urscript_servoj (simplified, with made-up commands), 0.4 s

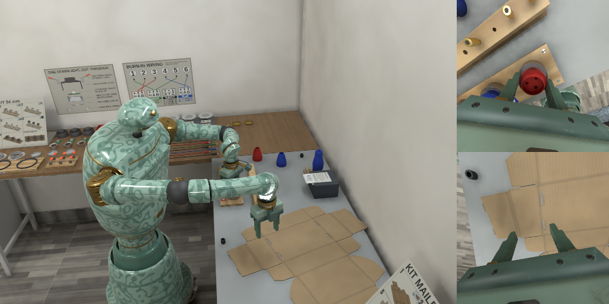R joints 113 5 -109 37 -103 105 -140, 681 -117 110, 0 0 -100, 68 73 0, 66. L joints 80 42 -66 120 128 -133 -79, 449 174 59, -1 0 -100, -36 -93 0, 50. Torso joints 210. Base. Camera 941 -1133 1045, -31 81 -49, 94 32 -6
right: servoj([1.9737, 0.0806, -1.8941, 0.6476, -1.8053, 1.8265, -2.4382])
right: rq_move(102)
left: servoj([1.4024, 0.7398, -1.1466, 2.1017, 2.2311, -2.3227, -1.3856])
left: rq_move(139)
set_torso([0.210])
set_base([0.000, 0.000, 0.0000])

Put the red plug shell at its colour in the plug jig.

right: servoj([1.9745, 0.0817, -1.8939, 0.6502, -1.8054, 1.8264, -2.4368])
left: servoj([1.3992, 0.7393, -1.1462, 2.1009, 2.2269, -2.3219, -1.3875])
left: rq_move(115)
